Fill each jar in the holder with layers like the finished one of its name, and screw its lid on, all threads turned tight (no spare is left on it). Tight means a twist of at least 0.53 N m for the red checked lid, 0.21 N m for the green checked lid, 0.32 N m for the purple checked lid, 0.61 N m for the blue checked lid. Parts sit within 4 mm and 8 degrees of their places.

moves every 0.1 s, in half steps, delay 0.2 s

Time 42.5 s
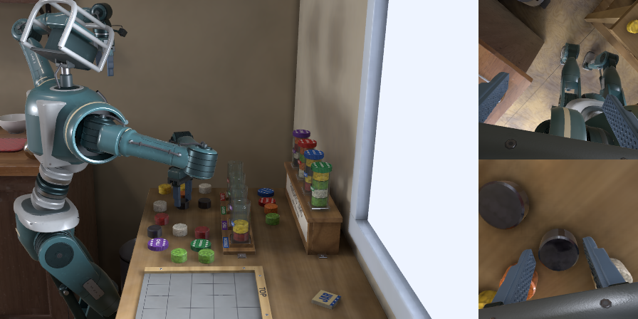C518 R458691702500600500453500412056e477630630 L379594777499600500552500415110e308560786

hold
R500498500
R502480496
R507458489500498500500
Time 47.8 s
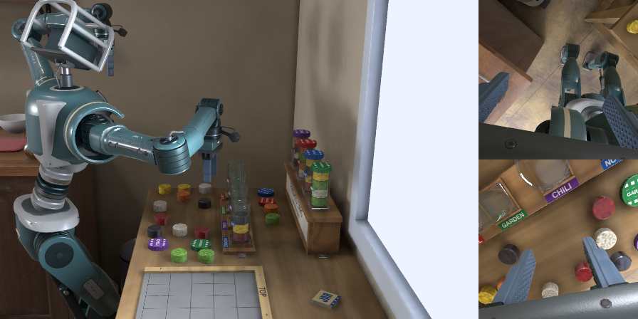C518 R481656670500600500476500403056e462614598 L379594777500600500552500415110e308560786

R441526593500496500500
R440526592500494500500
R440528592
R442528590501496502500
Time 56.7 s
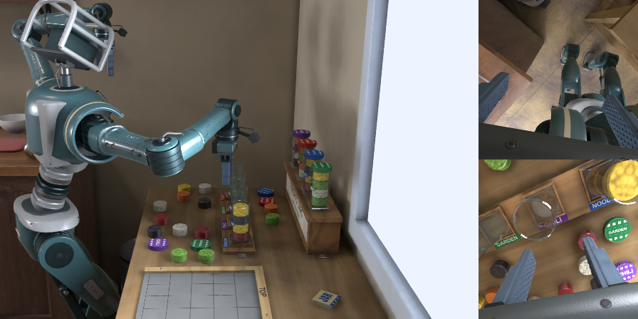C518 R495654658501600500487500401056e458614594 L379594777499600500552500415110e308560786

R463542594
R461546592500500503500
R462548590e542510574
R465554587500500500500
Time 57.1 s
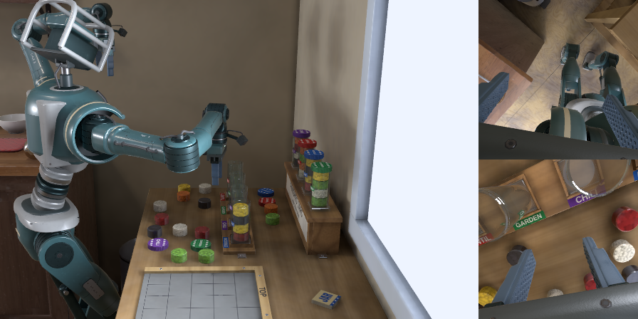C518 R486663678501600500487500401056e467616606 L379594777499600500552500415110e308560786

R468558582
R473562568
R478560553
R487552531
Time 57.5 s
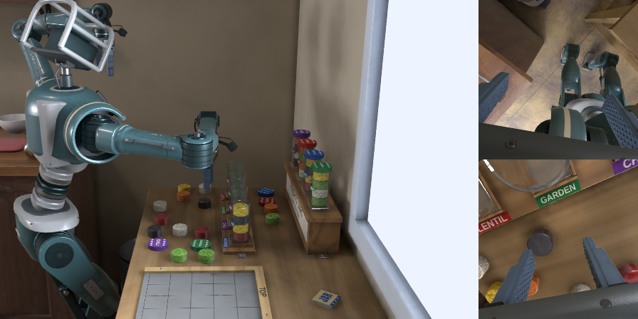C518 R479674696500600499487499401056e475620622 L379594777500600500552500415110e308560786

R494538515
R500520503
R500508500
hold
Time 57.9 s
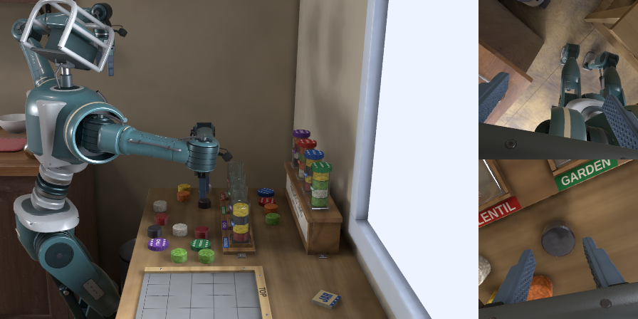C518 R476685704500600500487500401056e477625629 L379594777499600500552500415110e308560786

hold
R502512499
R503526497
R502528499
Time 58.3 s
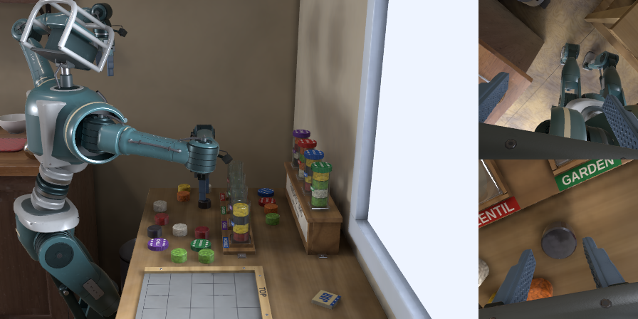C518 R476686704500600500487500401056e477625629 L379594777499600500552500415110e308560786

R500518500
hold
R500502500
hold
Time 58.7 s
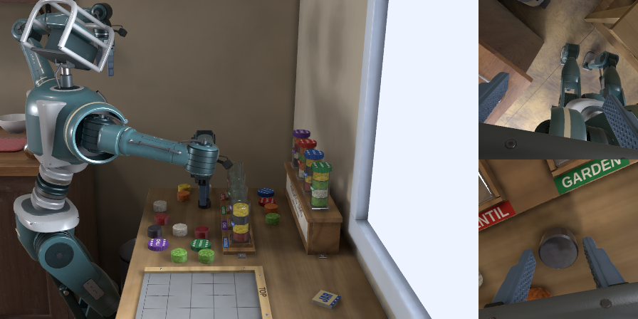C518 R476691704500600500487500401056e477627629 L379594777499600500552500415110e308560786

hold
R500500500500500500484
hold
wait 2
R500488500
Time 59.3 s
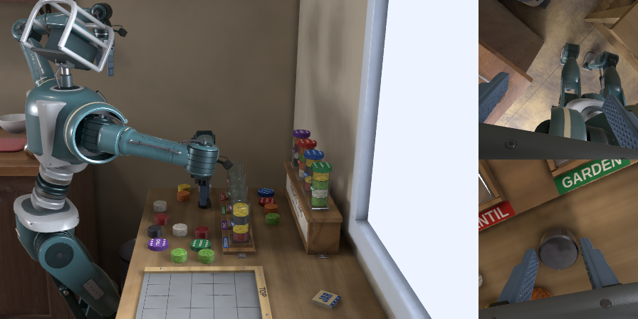C518 R476691704500600500487500401045e477627629 L379594777499600500552500415110e308560786

R500468497
R503440495
R507416489
R513402482
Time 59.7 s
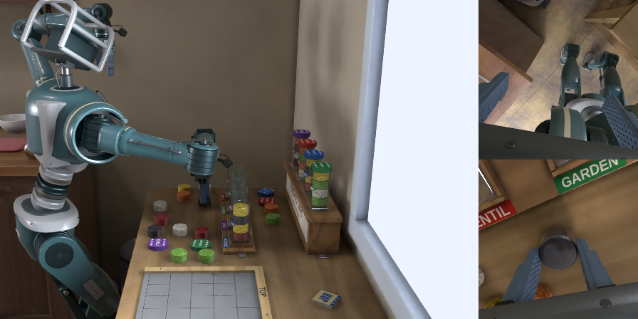C518 R476688704500600500487500401042e477626629 L379594777499600500552500415110e308560786

R519400472
R524404460
R533412448e485460458
R541424439
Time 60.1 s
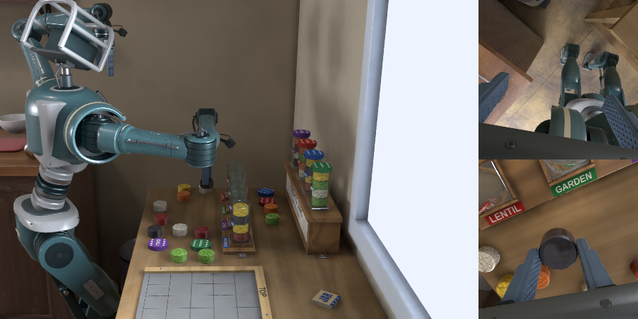C518 R478669700500600500487500401042e476619625 L379594777499600500552500415110e308560786

R546436430
R551448423
R555458418
R556470414
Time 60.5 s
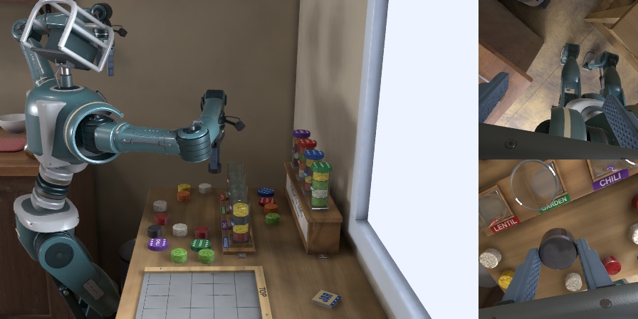C518 R486652688500600500487500401042e473612615 L379594777499600500552500415110e308560786

R558482413
R553502422
R542524438
R529536459
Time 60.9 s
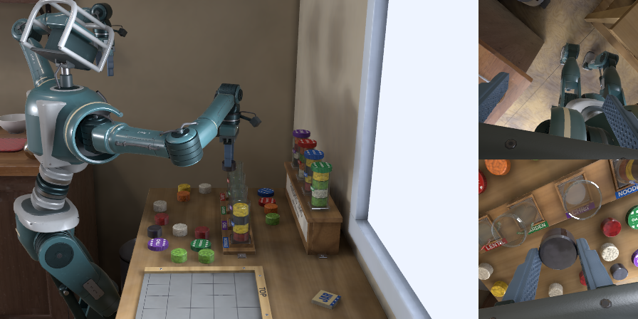C518 R498645670500600500487500401042e467612605 L379594777500600500552500415110e308560786

R514536479
R505528493
R500514500
hold
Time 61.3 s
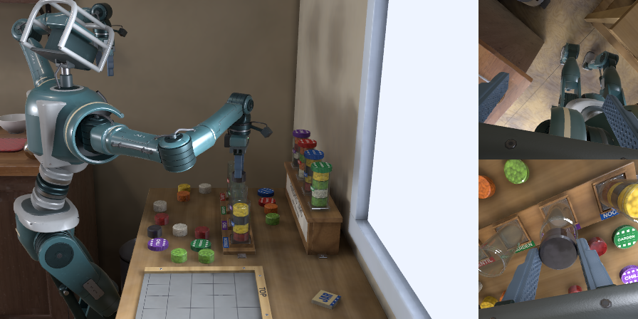C518 R504651660500600500487500401042e463614600 L379594777500600500552500415110e308560786

hold
hold
R501514502
R501530502
R500532500
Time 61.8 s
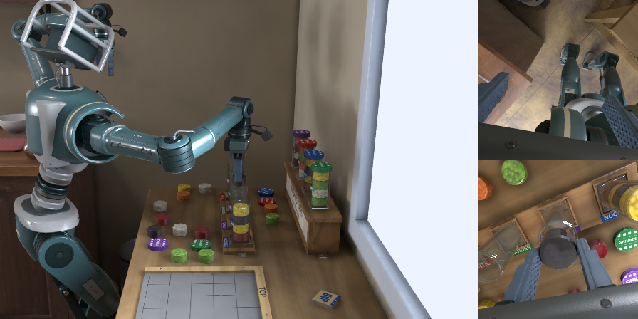C518 R504653660500600500487500401042e463614600 L379594777499600500552500415110e308560786

R500524500
R498514501
hold
hold
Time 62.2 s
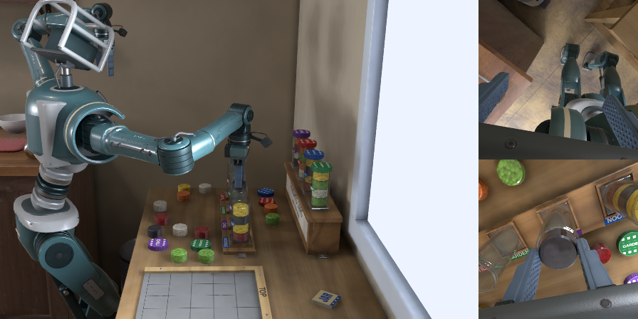C518 R505659660500600500487500401042e463616599 L379594777499600500552500415110e308560786

hold
R500498500500500500514
hold
R500500500
hold
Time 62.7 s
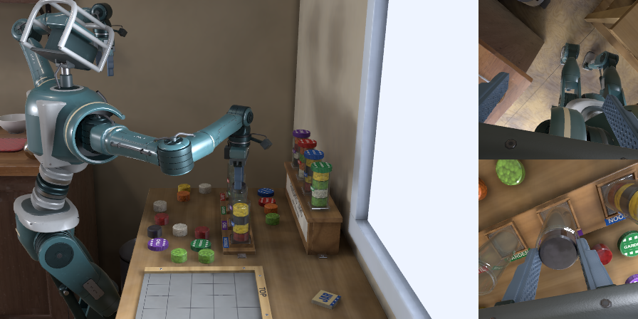C518 R504660660500600500487500401045e463616599 L379594777499600500552500415110e308560786

R496490498
R490470498
R471464493501500502500
R446478487501498504500
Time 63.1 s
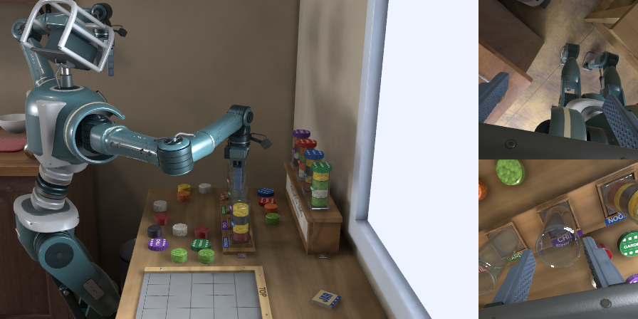C518 R504659660500600500487500401056e462616599 L379594777499600500552500415110e308560786

R421504481499496506500
R406528478501496507500
R399546476501496507500
R400558478501496507500
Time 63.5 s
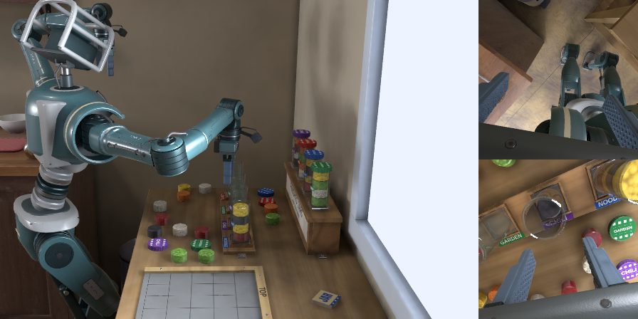C518 R494655658498600500489500401056e458615594 L379594777499600500552500415110e308560786

R406566478501496507500
R411572479502494509500
R425576483502496509500
R442578488501496507500
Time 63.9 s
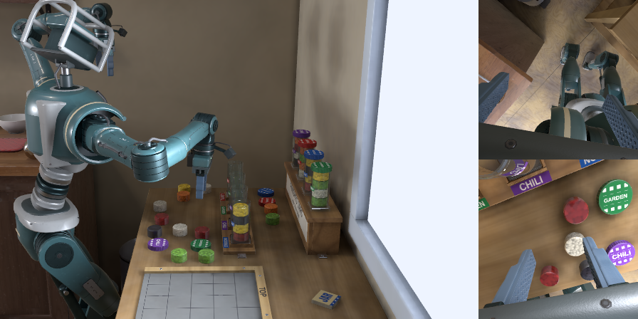C518 R473666653494600500492500400056e447616584 L379594777499600500552500415110e308560786

R463568492501496504500
R481552495501498504500
R492532499
R498514501
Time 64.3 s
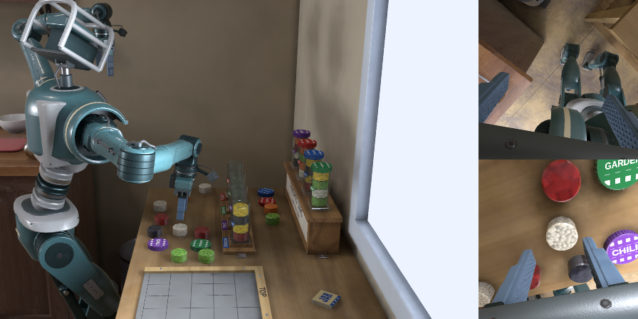C518 R461681650489599501495500400056e440615580 L379594777499600500552500415110e308560786

hold
hold
R503512497
R505522493
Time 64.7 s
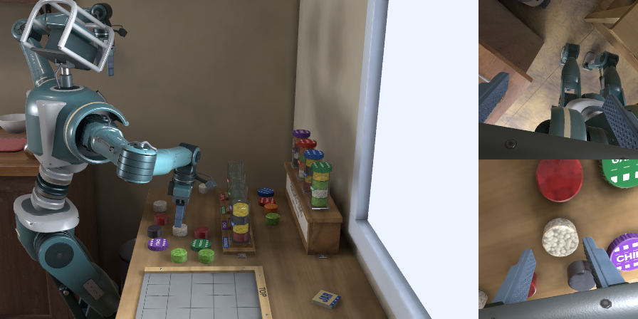C518 R460686650488599501495500400056e441615581 L379594777499600500552500415110e308560786

R503526495
R500522497
R500514500
hold
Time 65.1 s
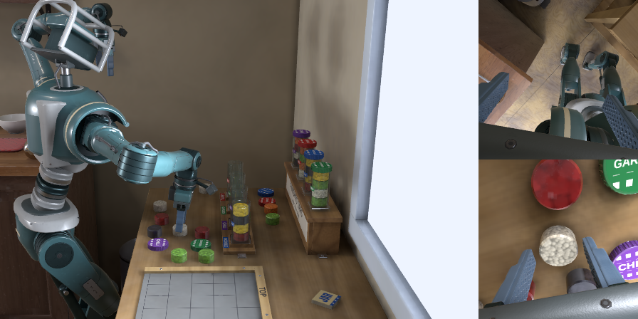C518 R460690649488599501495500400056e441615581 L379594777499600500552500415110e308560786

hold
hold
R500500500500500500484
hold
hold
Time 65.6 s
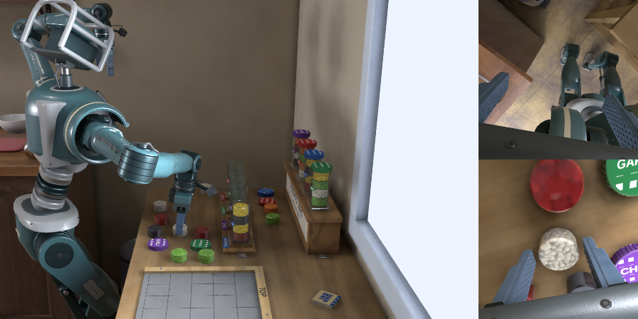C518 R460691649488599501495500400056e441616581 L379594777499600500552500415110e308560786

hold
R500488500
R503468500
R508442501
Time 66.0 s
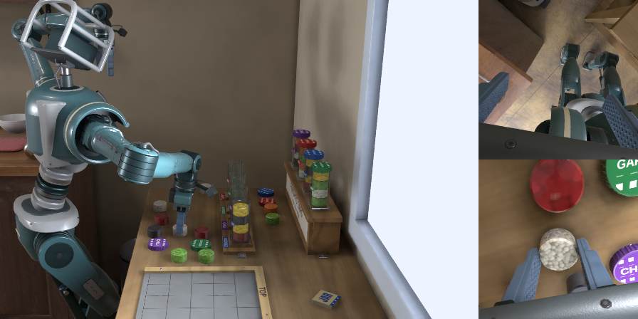C518 R460691649488599501495500400042e441616581 L379594777499600500552500415110e308560786

R518420503
R531410506
R544408511
R558414515499498498500
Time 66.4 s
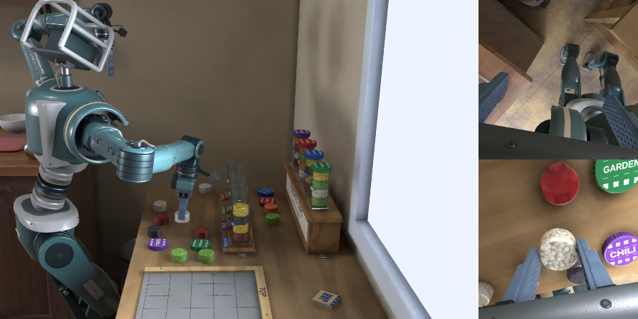C518 R463677650488599501495500400042e440615580 L379594777499600500552500415110e308560786

R571422518
R580432520e557500542
R587440522e558492546 Le498498501
R590448523e557490552
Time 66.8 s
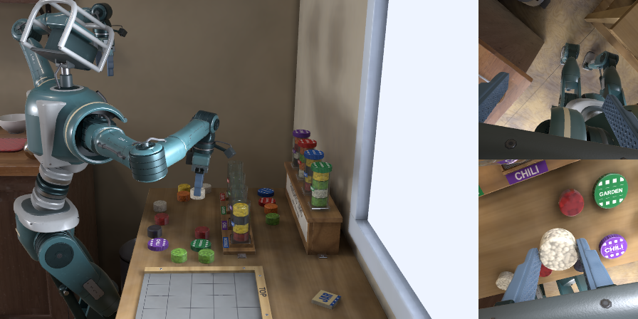C518 R476660653488599501496500400042e447616585 L379594777499600500552500415110e308560786

R593454523e555488556
R587470522
R577490520
R557510513
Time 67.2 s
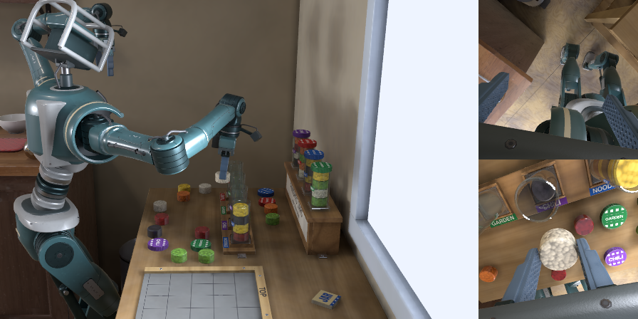C518 R494649658488599501496500400042e459614595 L379594777500600500552500415110e308560786

R531524506
R512524503
R503514500
hold
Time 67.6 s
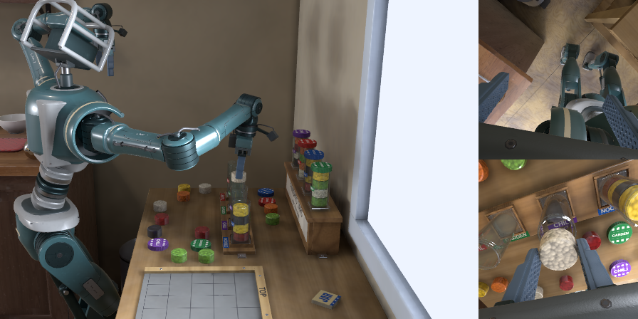C518 R504652660488599500496500400042e465614602 L380594777499600500552500415110e308559787

hold
R500500500
R500508500
R500524500
R500532500
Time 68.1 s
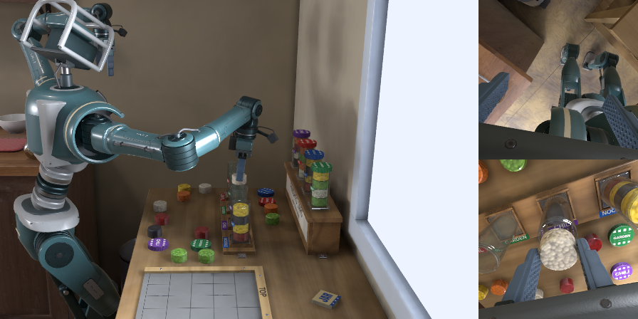C518 R505653660488599500496500400042e465614602 L379594777499600500552500415110e308559787

R500528500
R500520500
hold
hold
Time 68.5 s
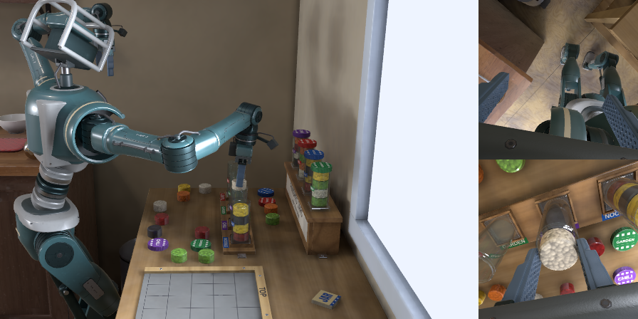C518 R505658660488599500496500400042e465615602 L379594777499600500552500415110e308559787

hold
R500500500500500500514
hold
hold
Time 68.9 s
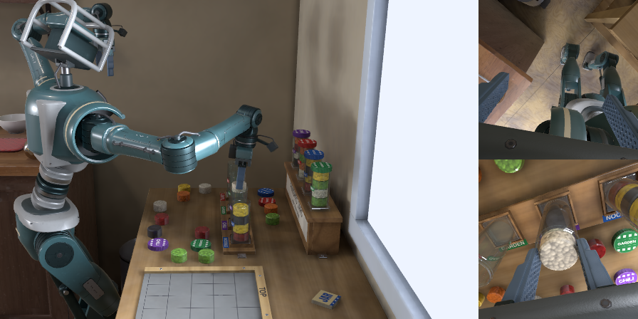C518 R505659660488599500496500400042e465616602 L379594777499600500552500415110e308559787

hold
R497490500500502500500
R492472496500504500500
R480462488499510498500
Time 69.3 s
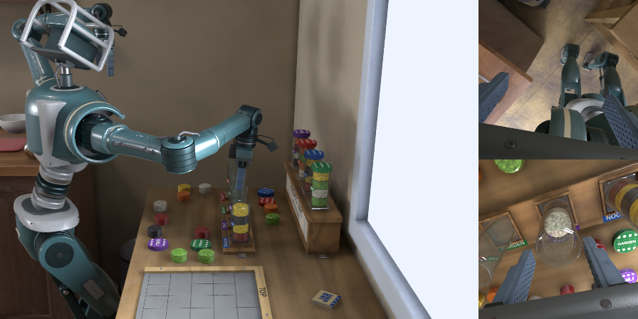C518 R505659660488599500496500400056e465616602 L379594777499600500552500415110e308559787

R458466477497520497500
R440480466496530495500
R430498461496534495500
R429518459497536497500
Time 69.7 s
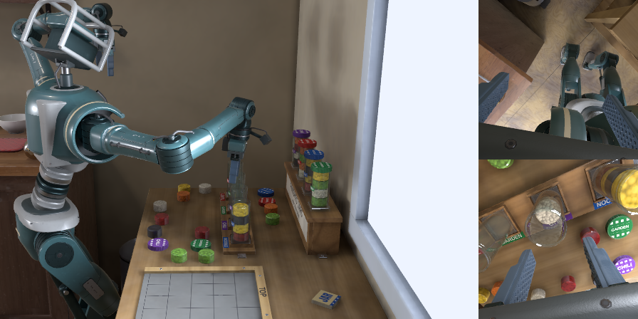C518 R498653657490600500485499401056e462614598 L379594777499600500552500415110e308559787

R432536463497536497500
R443554467497536497500
R454568475499536496500
R468578482499536496500
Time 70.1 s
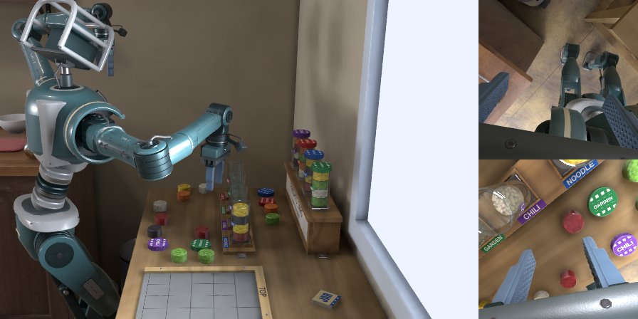C518 R484657649494600500460498408056e450615587 L379594777499600500552500415110e308559787

R478582489499536496500
R489580493499534496500
R495572497500530497500
R496558498500524497500
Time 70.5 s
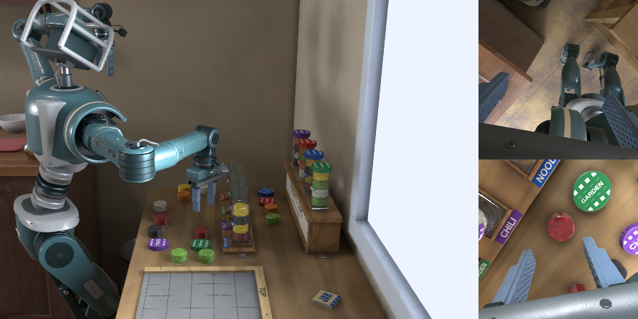C518 R478674645498600500437499422056e441615581 L379594777499600500552500415110e308559787

R499544498500514497500
R500526500500506497500
R500512500500502500500
hold
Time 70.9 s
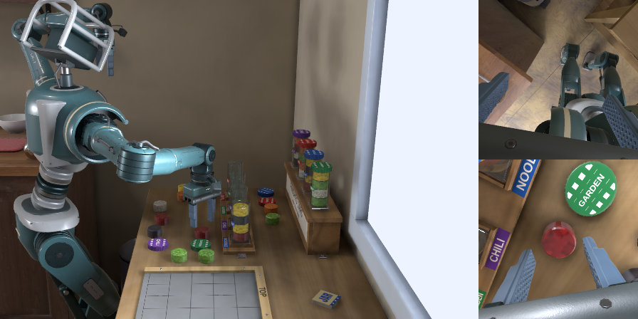C518 R477685645500600500427500432056e440615580 L379594777499600500552500415110e308559787

hold
hold
R500510500
R498522501
R498526501
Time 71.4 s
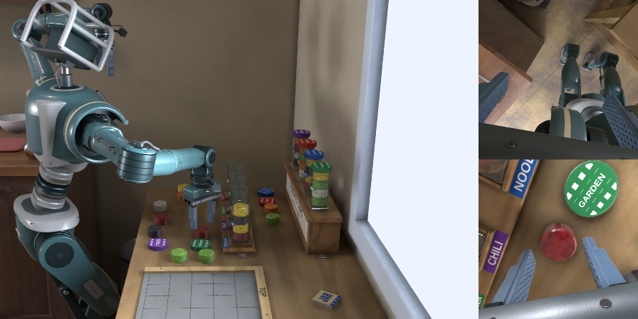C518 R477686645500600500426500432056e441615581 L379594777500600500552500415110e308559787

R500522500
R502514499
hold
hold
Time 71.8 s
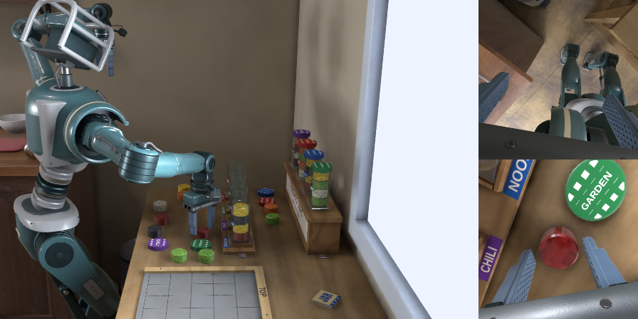C518 R477691645500600500427500432056e442616581 L379594777499600500552500415110e308559787

hold
R500500500500500500484
hold
hold
hold
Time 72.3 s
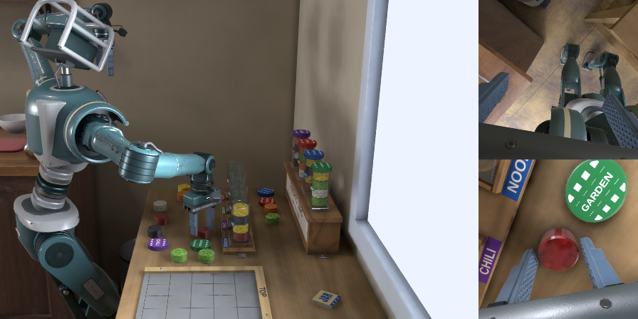C518 R477691645500600500427500432047e442616581 L379594777499600500552500415110e308559787

R500486500
R500464500500496500500e492502493
R503436500500490500500e489500493
R507410505500482500500e493500495
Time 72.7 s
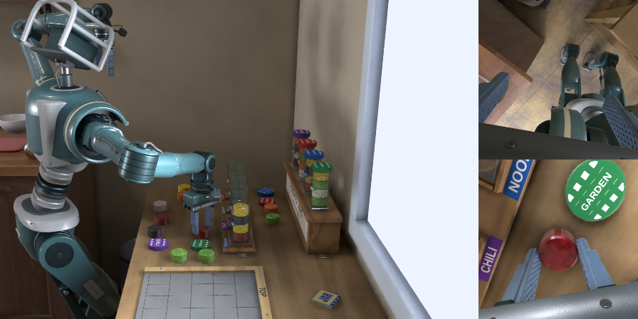C518 R477689645500600500427500432042e442615581 L380594777499600500552500415110e308559787

R515394509500474500500
R522392511500472500500
R535396518499470498500
R548404528499472498500
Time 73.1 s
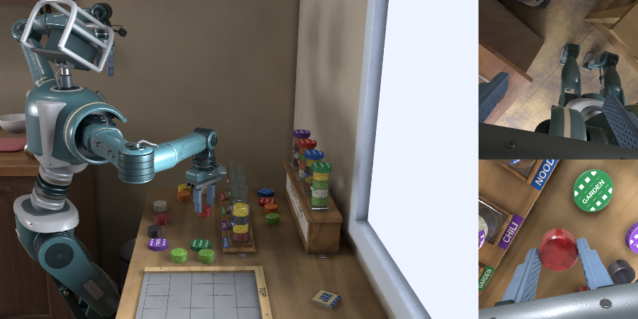C518 R479670646500600500437500422042e441615580 L379594777500600500552500415110e308560786

R563418537500472500500e567492551
R579436544500472500500e573486562 Le498498501
R582462547500474500500
R572492542499478498500
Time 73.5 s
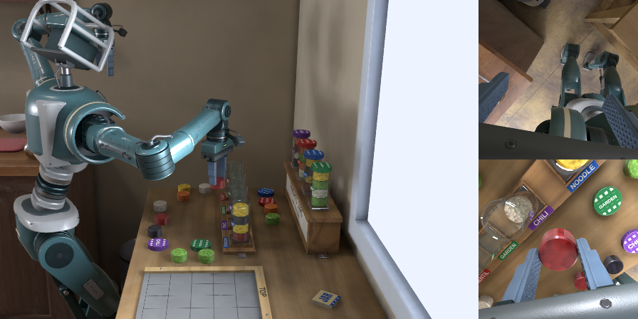C518 R490651652500600501454501411042e451615587 L379594777499600500552500415110e308559786

R552516530499482498500
R530530515499488498500
R512528506
R504516502
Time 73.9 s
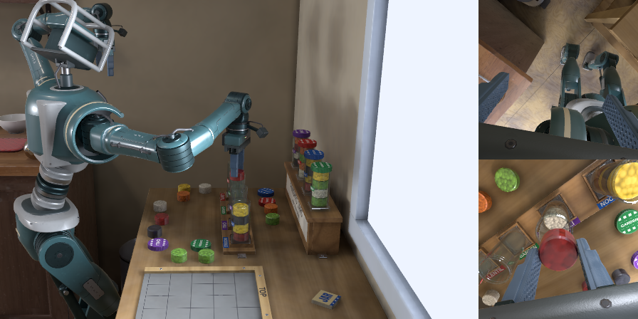C518 R503650660500600500469500405042e462614599 L379594777500600500552500415110e308560786

hold
hold
hold
R499514498
R498528501
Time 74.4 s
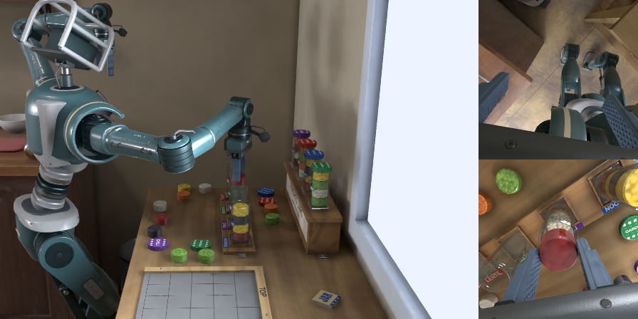C518 R504653660500600500470500405042e463614600 L379594777499600500552500415110e308560786

R498532501
R500524500
R500514500
hold
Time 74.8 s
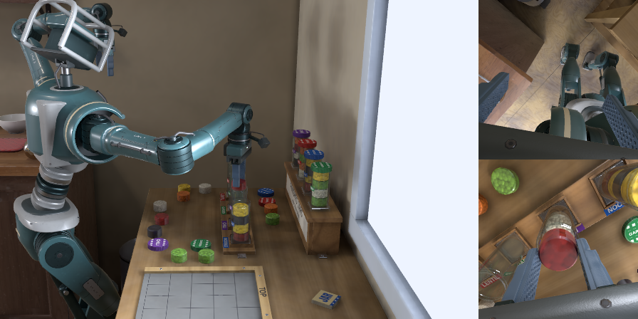C518 R504658660500600500469500405042e463615599 L379594777499600500552500415110e308560786

hold
hold
R500498500500500500513
hold
R500500500
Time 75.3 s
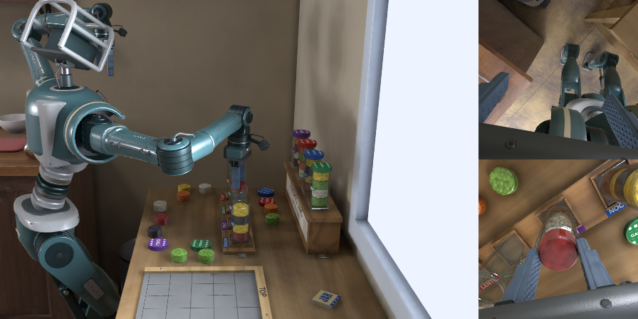C518 R504660660500600500469500405042e462616599 L379594777499600500552500415110e308560786

hold
R499492493
R498474481500502500500
R496464457497508500500
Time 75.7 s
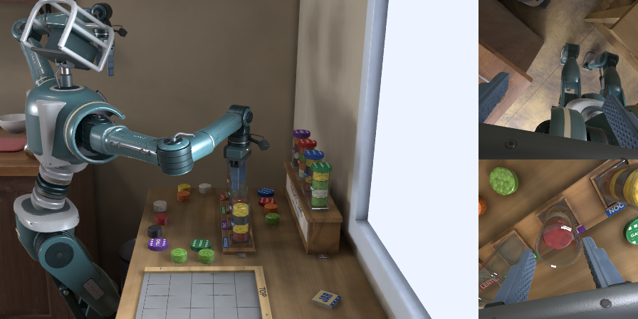C518 R504659660500600500470500405055e462616599 L379594777499600500552500415110e308560786

R494468425494518499500
R491480399494524499500
R488492389492524499500
R488500386492524499500
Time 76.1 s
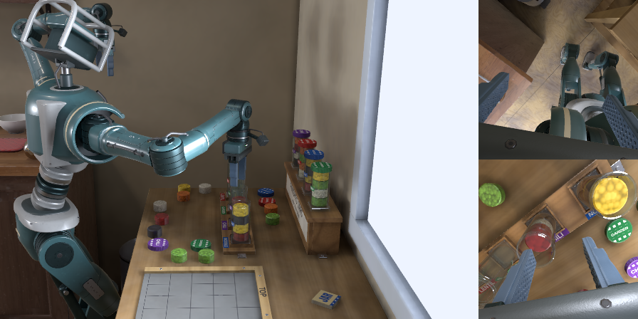C518 R503653649500600497461498408055e458615594 L379594777499600500552500415110e308560786

R490506388492526499500
R491510387492526499500
R490512388490526498500
R490514388492526496500e441506468
